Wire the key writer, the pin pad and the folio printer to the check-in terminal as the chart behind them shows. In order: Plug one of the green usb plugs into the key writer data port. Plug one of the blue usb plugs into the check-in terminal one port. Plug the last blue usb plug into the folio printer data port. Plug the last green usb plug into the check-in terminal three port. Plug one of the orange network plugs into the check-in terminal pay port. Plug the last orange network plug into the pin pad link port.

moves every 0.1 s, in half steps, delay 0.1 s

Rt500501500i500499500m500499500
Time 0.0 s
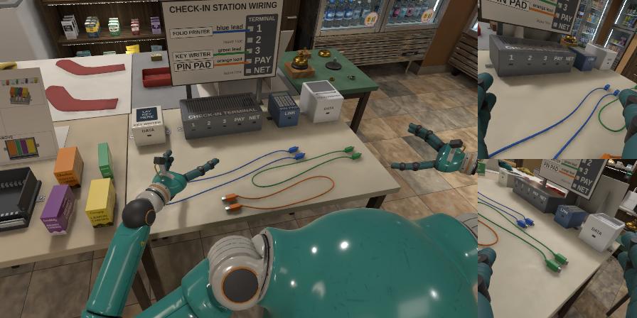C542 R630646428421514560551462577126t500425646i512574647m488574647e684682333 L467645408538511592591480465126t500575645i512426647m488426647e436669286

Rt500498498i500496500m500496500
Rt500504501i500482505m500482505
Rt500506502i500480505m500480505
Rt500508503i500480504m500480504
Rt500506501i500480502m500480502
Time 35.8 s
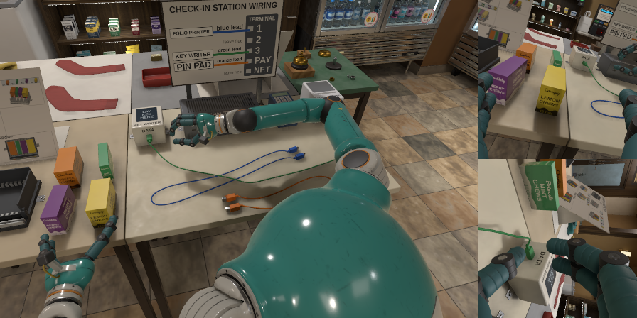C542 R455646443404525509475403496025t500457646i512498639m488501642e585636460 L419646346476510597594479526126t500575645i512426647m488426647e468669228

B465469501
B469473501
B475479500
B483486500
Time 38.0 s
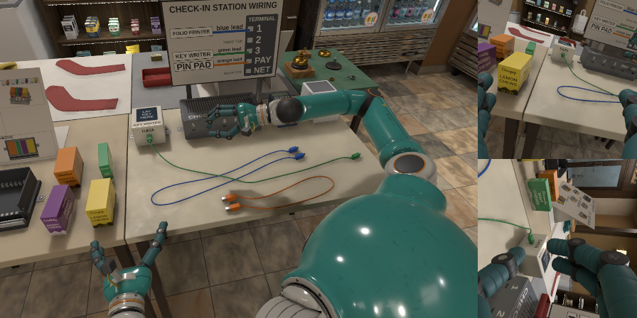C542 R479631435404525509475403497025t500457646i512498639m488501642e604628458 L442645343476510596594480526126t500575645i512426647m488426647e489669226

R495496497507496502500
R493492498514494504500
R491490497521492506500
R488484495528488508500e496488499
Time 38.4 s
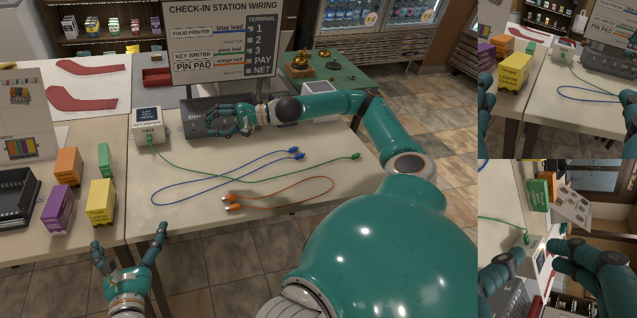C542 R478629435403522507477404486025t500457646i512498639m488501642e603627458 L442645343476511596594480526126t500575645i512426647m488426647e489669226

R485482492535484510500e496486499
R482478491542482514500e496488499
R481478487549478515500
R482480485556476516500
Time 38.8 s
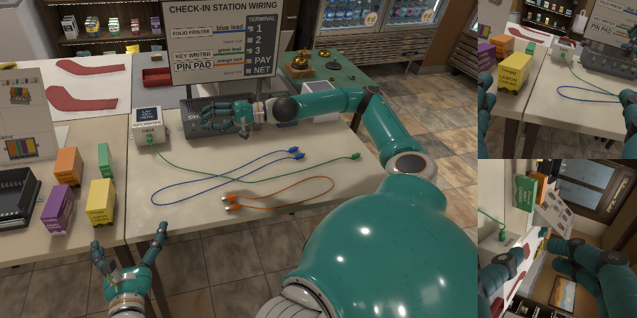C542 R474624432401512499489412455025t500457646i512498639m488501642e602624457 L442645343476510596594480526126t500575645i512426647m488426647e489669226

R483480480563476517500
R486482475569474519500
R489488472576470521500
R493496471581468524500
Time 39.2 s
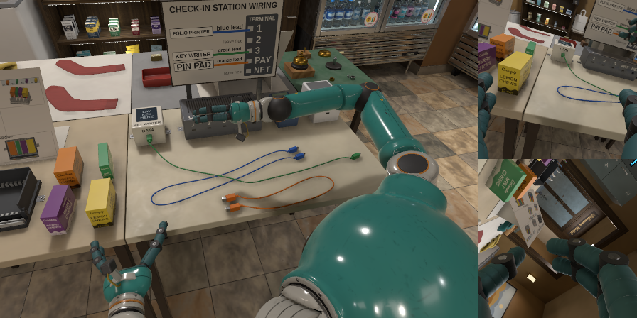C542 R471620427401504484512446416025t500457646i512498639m488501642e600621457 L442645343476511596594480526126t500575645i512426647m488426647e489669226

R496504470586466525500
R502512468590464525500
R508524468593462527500e493480498
R516538472595458528500e491480497
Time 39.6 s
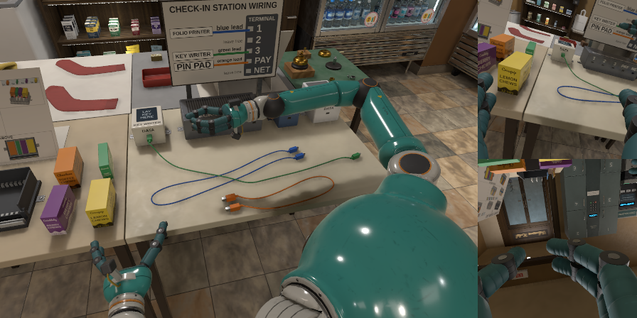C542 R471623419408506460540513409025t500457646i512498639m488501642e598617457 L442646343476511596594480526126t500575645i512426647m488426647e489669226

R522548478595454528500e488476495
R530556484595450528500e491476497
R537568492595448526500e492476494
R546576504592444525500e494472494
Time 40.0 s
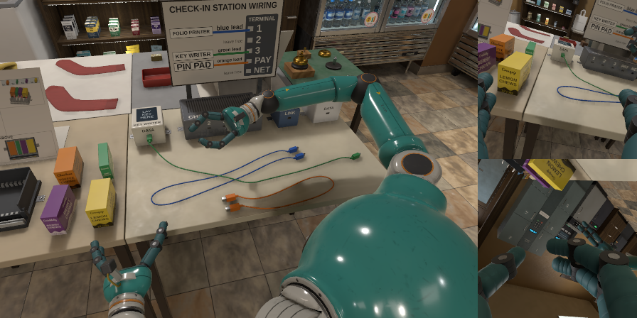C542 R478636415424526441556573461025t500457646i512498639m488501642e596612456 L442646343476511596594480526126t500575645i512426647m488426647e489669226

R554580518588438520500e489472493
R562580530583434515500e491472492
R569578543575432511500e491474492
R575572556570432507500e496476493
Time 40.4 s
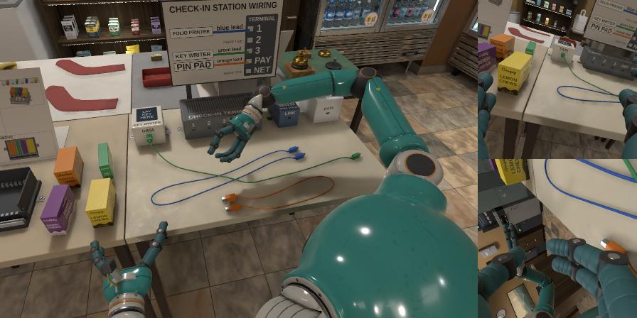C542 R492654421449559437547580537025t500457646i512498639m488501642e594607454 L442646343476511596594479526126t500575645i512426647m488426647e489669226

R580562564564430502500e493474492
R585552573556430497500e493476492
R586542577547434491500e491478492
R587530579540438487500e496480493
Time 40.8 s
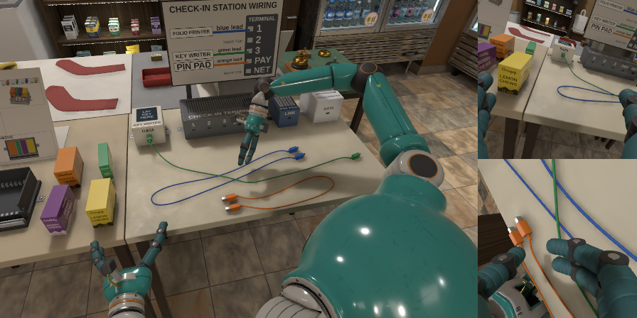C542 R511667437481584449516554583025t500457646i512498639m488501642e593602453 L442645343476510596594479526126t500575645i512426647m488426647e489669226

R584518578533440485500e498480492
R581506575527446481500e496482493
R577498568522452478500e498482492
R570490561517458480500e496482493
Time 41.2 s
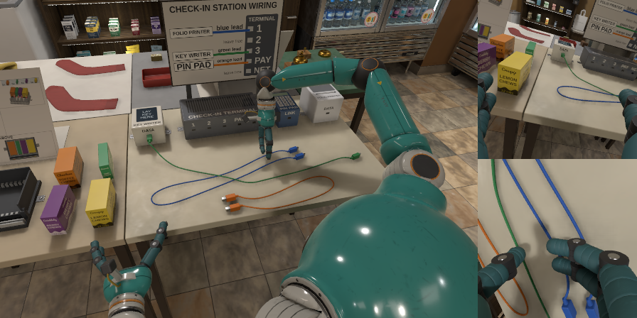C542 R530669453510594466486535593025t500457646i512498639m488501642e593598452 L442645343476510596594480526126t500575645i512426647m488426647e489669226

R562486554512464479500e498488494
R555484545508470480500e498488494
R546484538505474484500e496488495
R537484530504480486500
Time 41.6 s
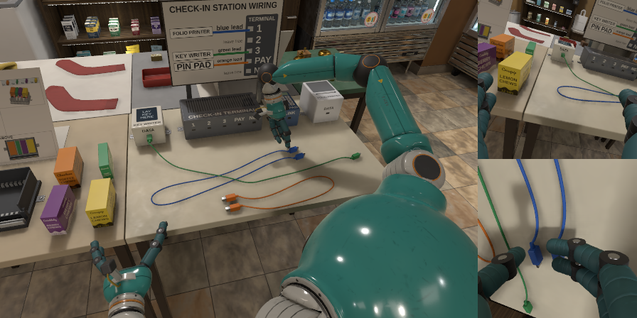C542 R543665463530593477469532589025t500457646i512498639m488501642e593596450 L442645343476510596594480526126t500575645i512426647m488426647e489669226

R526488523503486489500
R518492515501492491500
R508496506501496496500
R503498501501498497500
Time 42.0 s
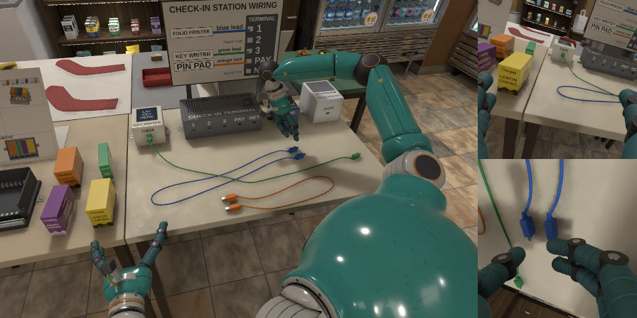C542 R548663467537591480465533587025t500457646i512498639m488501642e593595450 L442645343476511596594480526126t500575645i512426647m488426647e489669226

hold
hold
hold
R500530487500504500500
R500556479500508500500
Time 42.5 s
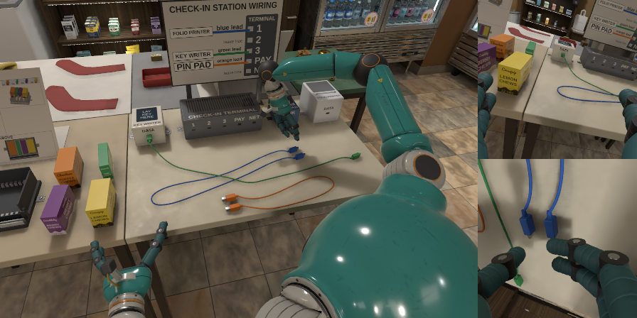C542 R548664467537591481465533588025t500457646i512498639m488501642e593596450 L442645343476510596594480526126t500575645i512426647m488426647e489669226

R499558485
R498544494
R499534498e494508502
R500526500
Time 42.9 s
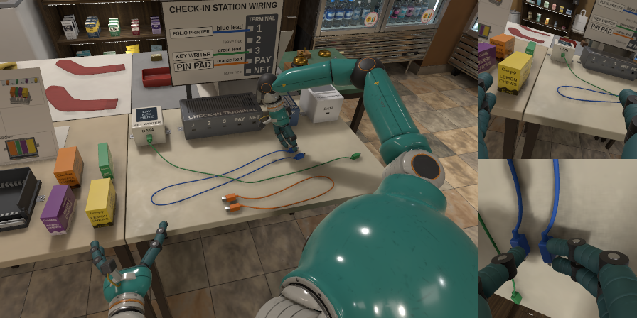C542 R547674464537591480468533589025t500457646i512498639m488501642e592600452 L442645343476511596594479526126t500575645i512426647m488426647e489669226

hold
R500504500
Ri500503502
Ri500504503
Rt500510500m500496497
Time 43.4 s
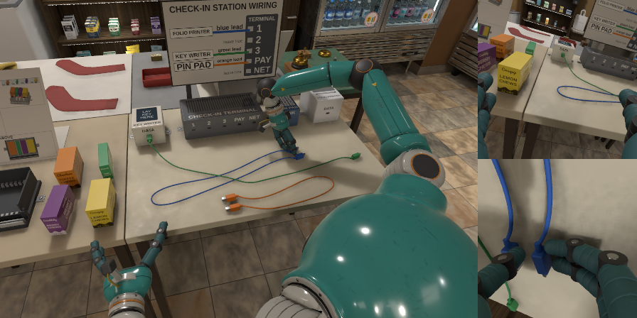C542 R547677464537591480468533589024t500457646i512496638m488501642e591600452 L442645343476511596594480526126t500575645i512426647m488426647e489669226

Rt500516501i500502501
Rt500515502i500498497
Rt500514501i500496495m500499499
Rt500515500i500496495
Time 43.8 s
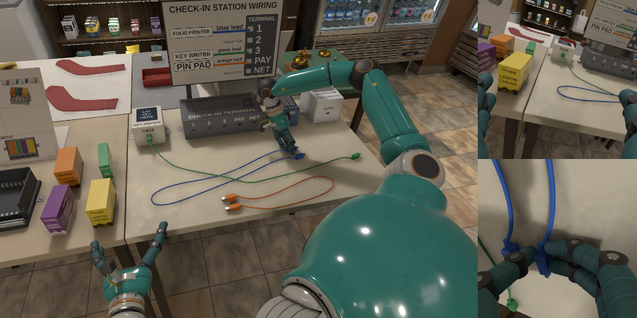C542 R547678464537591480468533589009t500471647i512496637m488498639e591600452 L442645343476511596594479526126t500575645i512426647m488426647e489669226

Rt500517498i500498498
Rt500517497i500499500m500498499
Rt500516497i500497500m500495498
Ri500494499m500492497
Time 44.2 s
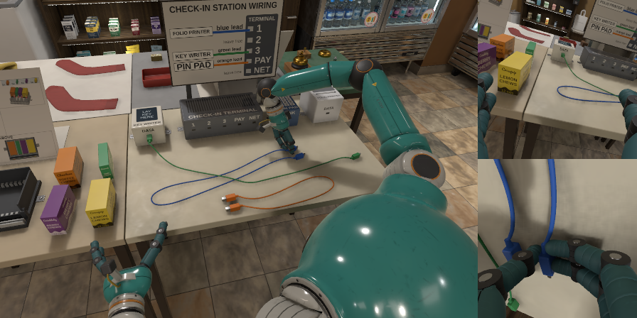C542 R547677464537591480468533589005t500477649i512497637m488501640e591600452 L442645343476510596594480526126t500575645i512426647m488426647e489669226

R501504502i500492498m500489495
Ri500490497m500487494
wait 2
Ri500499497m500497497
R502500499i500502497m500496495
R502486499i500503498
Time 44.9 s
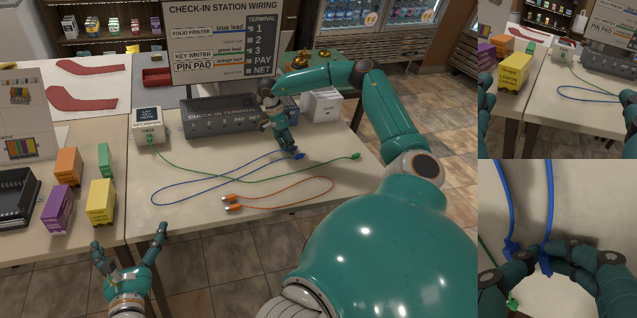C542 R547677464537591480468533589005t500476650i512496638m488500640e591600452 L442645343476510596594480526126t500575645i512426647m488426647e489669226

R501466502i500499496m500492493
R499440503i500493495m500487492
R498434501i500488494
R500462500
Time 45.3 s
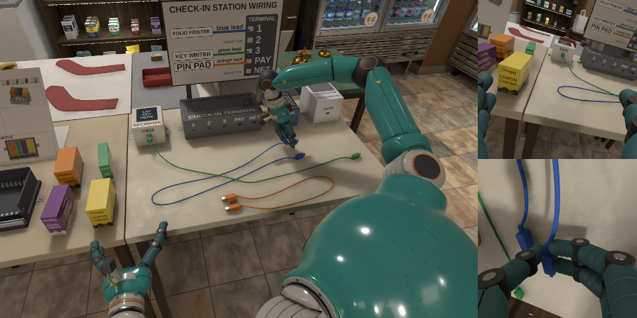C542 R547667464537591480467533589005t500479649i512499636m488502640e593596451 L442645343476510596594480526126t500575645i512426647m488426647e489669226

hold
Ri500494499m500492499
R500500500i500492498m500491499
Ri500490497
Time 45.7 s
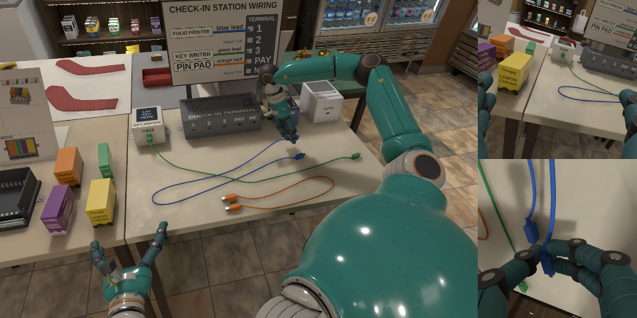C542 R547665464537591480468533589005t500478649i512498638m488501641e593596451 L442645343476511596594480526126t500575645i512426647m488426647e489669226

R493494498501498504500i500489495m500488495
R473480496507490515500i500487492m500486492
R456466493512484525500i500487490m500485491e511474490
R449462491516480530500e517470488
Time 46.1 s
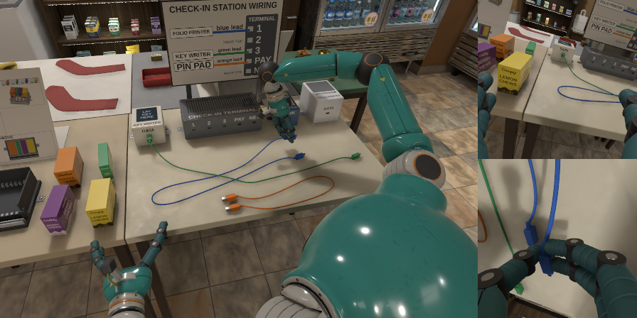C542 R542661464529595486459525588004t500476650i512495638m488499641e595593449 L442645343476511596594480526126t500575645i512426647m488426647e489669226

R449462491516480530500e516476491
R449464493514480529500e514480491
R449468493514480529500
R448470494514482531500
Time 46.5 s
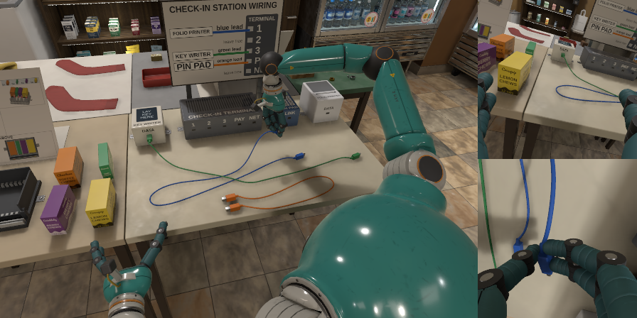C542 R530654463508600501443504582004t500475650i512494637m488498641e598588448 L442645343476511596594479526126t500575645i512426647m488426647e489669226

R448470494516480530500
R449476493516480529500
R449480491514480529500
R449484493514480531500
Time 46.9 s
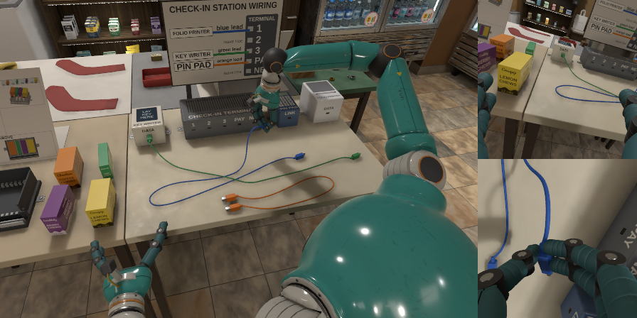C542 R519648462486598512433481572004t500475650i512494637m488498641e601587447 L442645343476510596594480526126t500575645i512426647m488426647e489669226

R449488493514480531500
R449490491514480529500e511500501
R449494493514480529500e509502501
R449500493514482531500
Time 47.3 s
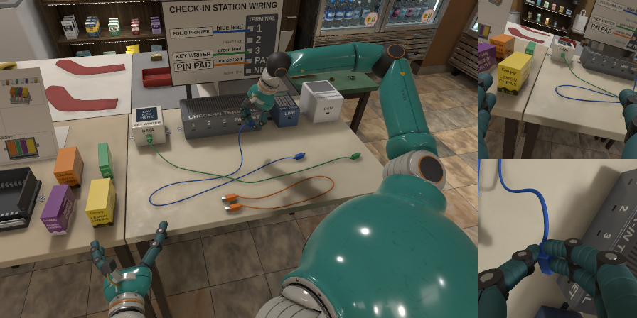C542 R507646461462591519430459558004t500475650i512494637m488498641e603588447 L442645343476510596594480526126t500575645i512426647m488426647e489669226

R451506493514482531500
R449508493514480529500
R449512493514480529500
R449516493514480531500
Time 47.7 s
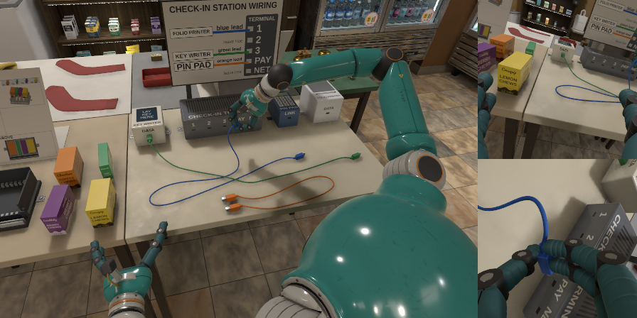C542 R497647460444580522433440544004t500475650i512494637m488498641e603590449 L442645343476510596594480526126t500575645i512426647m488426647e489669226

R449518493514480531500
R448522496514480531500
R448526494514480531500
R449528491514480531500
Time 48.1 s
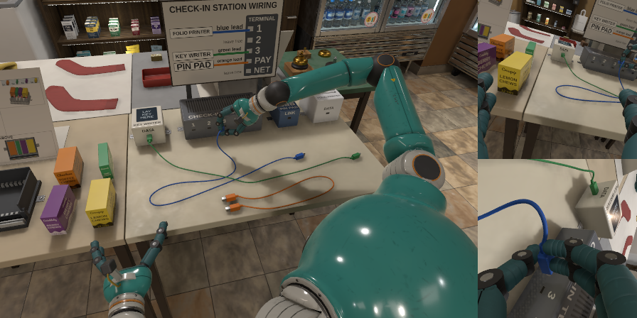C542 R483651459422560520445420525004t500475650i512494637m488498641e600599452 L442645343476511596594480526126t500575645i512426647m488426647e489669226

R449530493514480531500
R448532494514480531500
R446532496514480531500
R446532496514480531500e483628514
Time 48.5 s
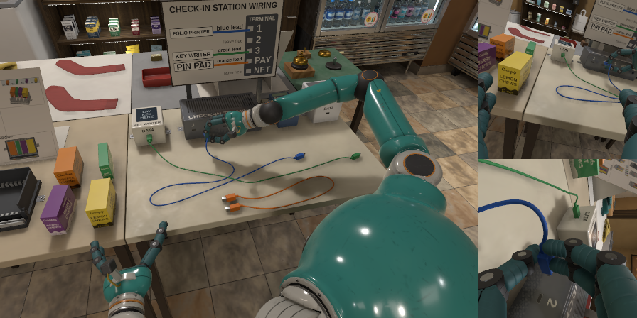C542 R471658457409540513461408508004t500475650i512494637m488498641e596616456 L442645343476511596594480526126t500575645i512426647m488426647e489669226

R455528498513484527500e489626506
R478516503510492518500e494576500
R492502502504498507500e497528499
Re500508500
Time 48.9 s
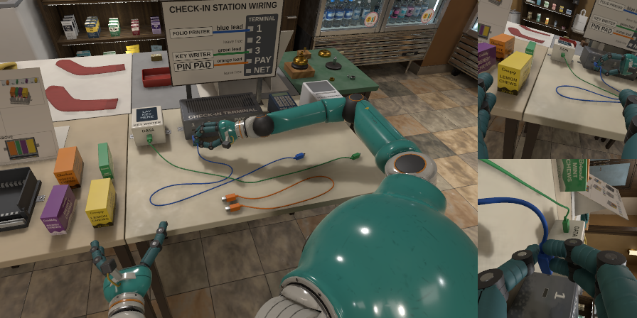C542 R465662457404528508472404499004t500475650i512494637m488498641e594632457 L442645343476511596594480526126t500575645i512426647m488426647e489669226

hold
hold
hold
R499510523503506503500
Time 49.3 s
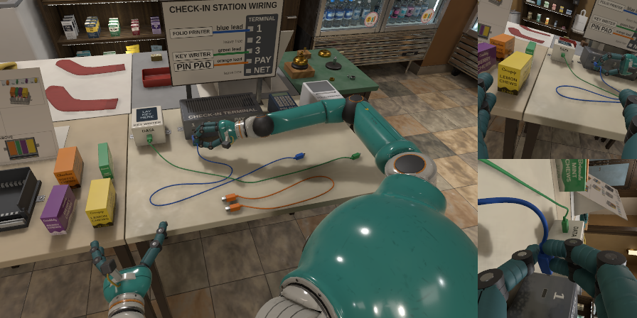C542 R465662457404527508472404499004t500475650i512494637m488498641e594633457 L442645343476511596594479526126t500575645i512426647m488426647e489669226

R500518544504510505500e505546496
R500516534e505536496
R500506513e504514499
hold
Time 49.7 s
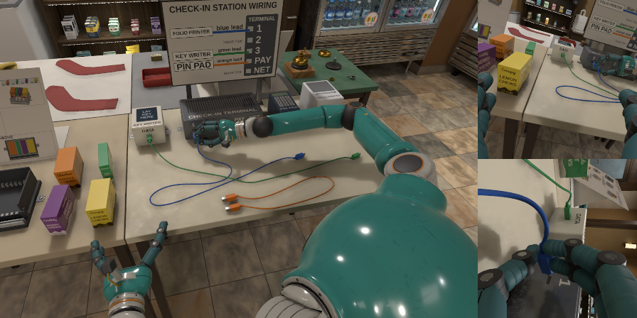C542 R465664464404525513474403498004t500475650i512494637m488498641e595639456 L442645343476511596594480526126t500575645i512426647m488426647e489669226

R500500500
hold
hold
R495504512502512499500
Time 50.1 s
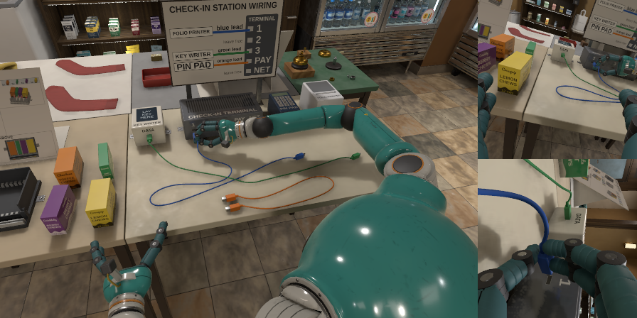C542 R465664464404525513474403498004t500475650i512494637m488498641e595639456 L442645343476511596594480526126t500575645i512426647m488426647e489669226

R493506523502524499500e489546491
R490506522500518500500e489542491
R491502518e492522494
R494500513e491510497
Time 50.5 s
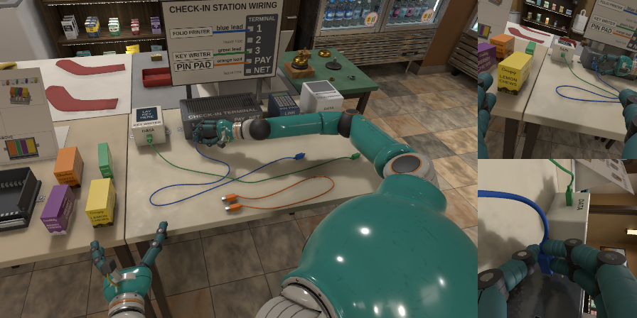C542 R464665468406526523474404501004t500475650i512494637m488498641e593646455 L442645343476511596594480526126t500575645i512426647m488426647e489669226

R494500506e495506497
R495502504500496500500e496502499
R496502508500492500500e499492503
R501502510500486500500e504474505
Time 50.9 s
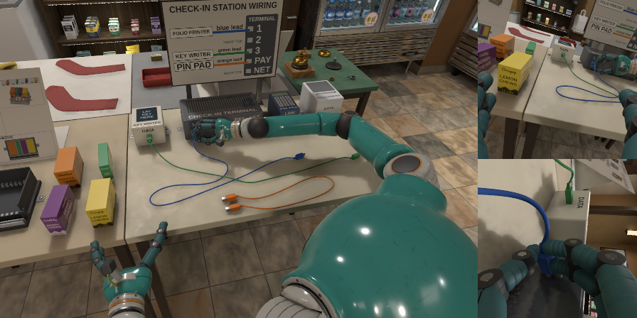C542 R463666469406526520474404500004t500475650i512494637m488498640e592646455 L442646343476511596594479526126t500575645i512426647m488426647e489669226

R509500514500484500500i500501498m500500497e507462508
R509498514m500501498
Ri500501497m500502498
Ri500497497m500498496
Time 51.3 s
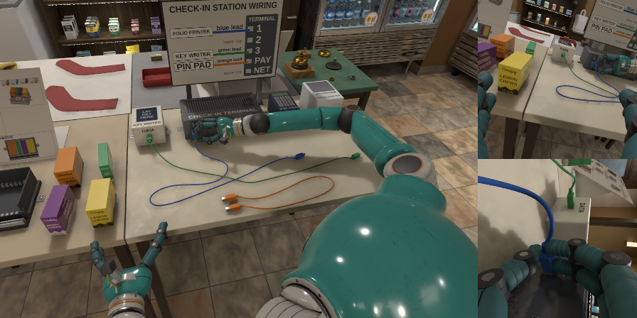C542 R464666470404526513474404499005t500478649i512499636m488502640e593641456 L442645343476510596594479526126t500575645i512426647m488426647e489669226

Ri500493496m500494495
R501496508502500499500i500490497m500489494
R499498509497492499500
R500500513493488498500i500495500m500495501
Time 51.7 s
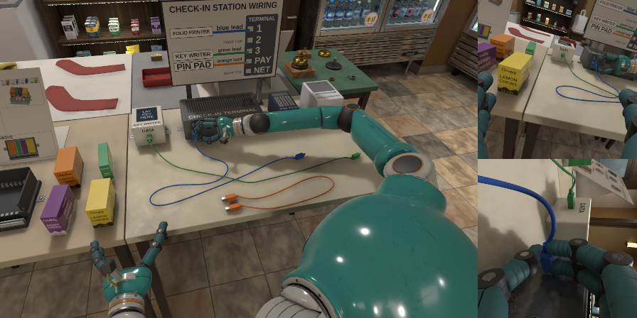C542 R464666470404527512473404499005t500478649i512498637m488501638e593641456 L442645343476510596594480526126t500575645i512426647m488426647e489669226

R501500515497496499500i500493499m500493501
R497500511507510502500i500492497m500492500
R496502508511518503500i500489495m500491499
R497502509514520504500i500489492m500489496
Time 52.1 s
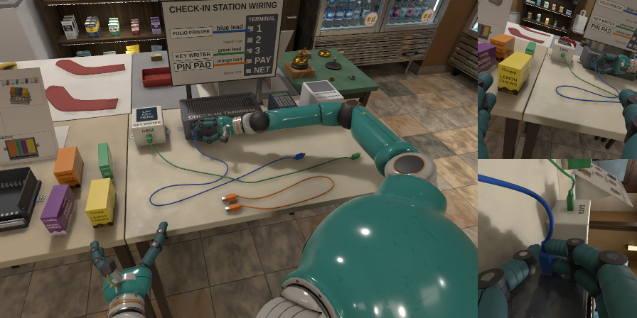C542 R464666470404526514474404498004t500476650i512495638m488499641e593642456 L442645343476510596594480526126t500575645i512426647m488426647e489669226

R498502513511504503500i500489491m500488493
R502506514506484500500
R504502520500484500500
R500498519491502499500
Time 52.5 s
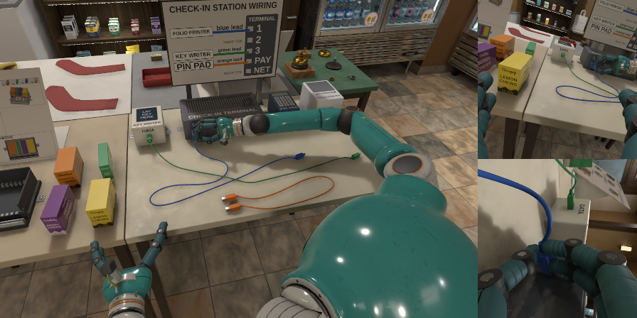C542 R464666470403524510475403493005t500475650i512494637m488498641e593640456 L442645343476510596594480526126t500575645i512426647m488426647e489669226

R497498518488516495500
R495498516488520495500
R497500516495508497500
R499506517504488501500
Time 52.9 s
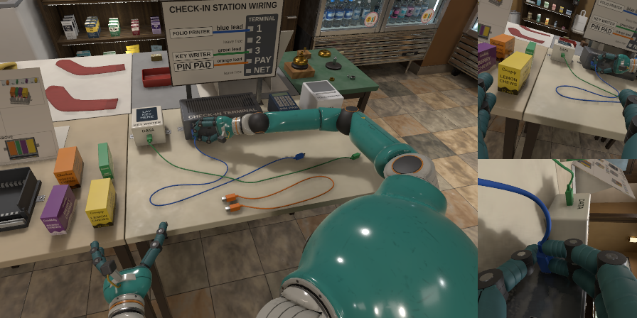C542 R463665471405527515473404503005t500474650i512494636m488497640e592642456 L442645343476510596594480526126t500575645i512426647m488426647e489669226

R502508518509486501500
R500504519504500501500
R500502519502508499500
hold
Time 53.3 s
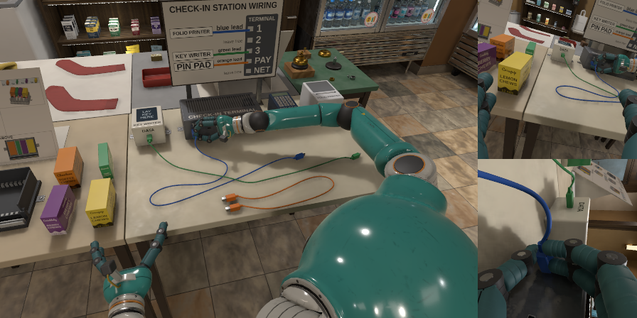C542 R463666472404526511474404499005t500474650i512494636m488497640e592638456 L442645343476510596594480526126t500575645i512426647m488426647e489669226

hold
Ri500501500m500500498
Rm500501497
R501502508
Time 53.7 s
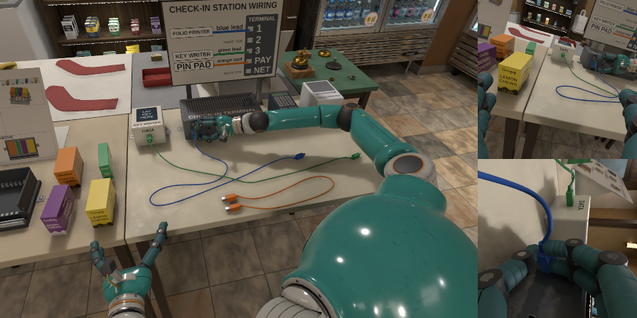C542 R463666472404526512473404499005t500476650i512497637m488500640e592640456 L442645343476510596594479526126t500575645i512426647m488426647e489669226

R499498498i500498499m500497496
R501496496503502501500i500494498m500494496
R501496496i500491496m500490495
hold
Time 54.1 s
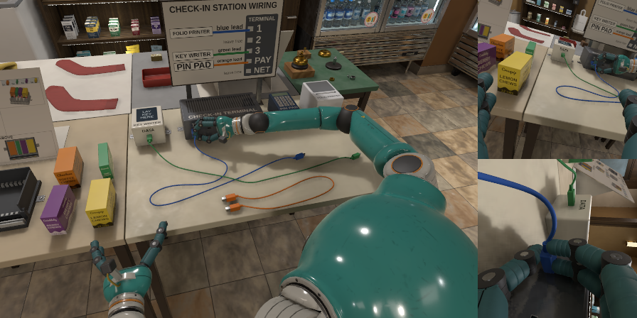C542 R463666471404526513473404498005t500478649i512497637m488500639e593642456 L442645343476511596594479526126t500575645i512426647m488426647e489669226

hold
Ri500497499m500497501
Rt500484499i500499500m500503503
Rt500483499m500504503
Rt500483499m500505502
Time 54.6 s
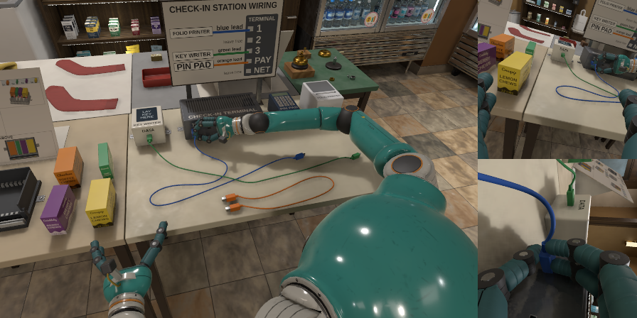C542 R463666471404526513474404498011t500471649i512496637m488501641e593642456 L442645343476511596594480526126t500575645i512426647m488426647e489669226

Rt500482498i500500499m500501500
Rt500486498m500499499
Rt500492499i500501499m500498498
hold
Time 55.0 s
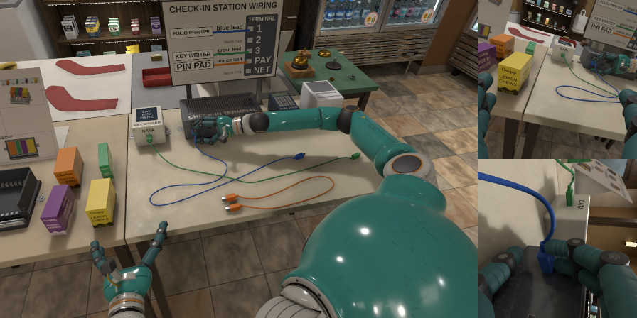C542 R463666471404526514474404498032t500451647i512497637m488503641e593642456 L442645343476511596594480526126t500575645i512426647m488426647e489669226

hold
Rt500499500i500499500
Rt500498500
hold
Rt500497500
hold
R502498499t500497500
R508494499
R526486496t500497499
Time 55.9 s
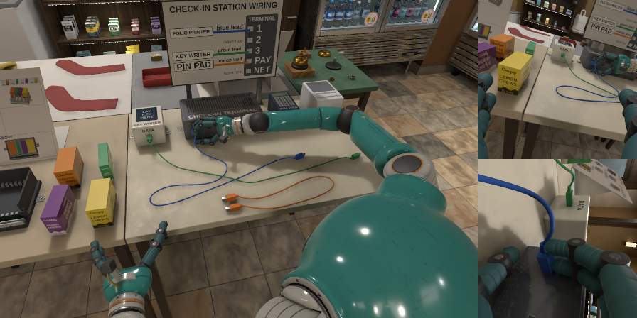C542 R464665471404526513474404498033t500450648i512497637m488501640e593642456 L442645343476511596594479526126t500575645i512426647m488426647e489669226

R550472486t500499499
R554454472t500505499i500500501m500500501
R536434457t500508499
R515430462499498492500t500508499m500499501
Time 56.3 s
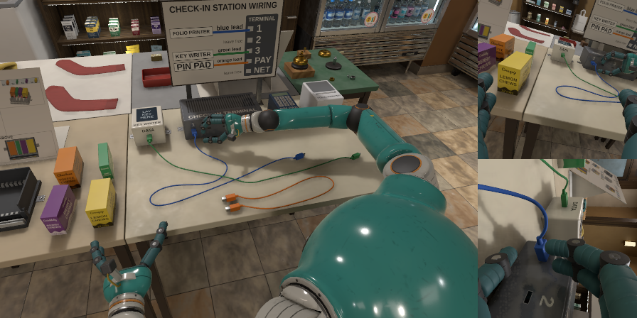C542 R473658466404526514474404498032t500450647i512497637m488502640e604639457 L442645343476510596594480526126t500575645i512426647m488426647e489669226

R503438484498496480500i500501501m500499501e495404504
R504448507496498470500t500503500e487390498
R514458512493500466500t500502500
R524466509491504465500
